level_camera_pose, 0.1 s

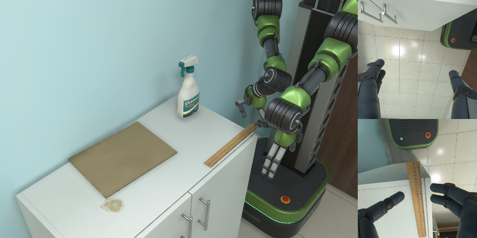R 295 931 1121, 0 100 -1, 73 0 -69, 46, tips 0 -32 130, 12 31 131, -12 31 131. L 333 844 827, 0 100 0, 67 0 74, 126, tips 0 75 145, 12 -74 147, -12 -74 147. Camera 1788, 1 64 77, 100 -2 0
R574733530500600499573500431046t500500500i500500500m500500500 L583711457500600500567500574126t500500500i500500500m500500500

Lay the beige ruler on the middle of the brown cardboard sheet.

R574733531500600500574500433046i500500499m500500499
